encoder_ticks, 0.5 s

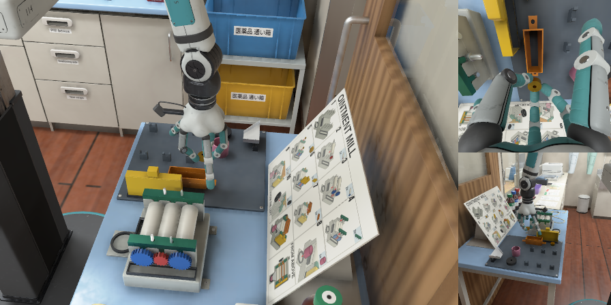R joints 11 55 108 1 16 -45, 519 -85 107, 1 0 -100, 83 55 1, 20, tips 0 -18 146, 103 -34 138, 11 15 146, -10 14 146, -104 -34 136. Torso joints 929. Base. Camera 617 -830 776, -4 75 -66, 100 8 4
2171,2678,3281,2061,2228,1530,20,0,-18,146,103,-34,138,11,15,146,-10,14,146,-104,-34,136,929,0,0,2048

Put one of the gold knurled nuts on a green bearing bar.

2345,2559,3366,2051,2264,975,5,0,-9,142,100,-32,140,7,9,143,-6,6,142,-93,-30,143,929,0,0,2048
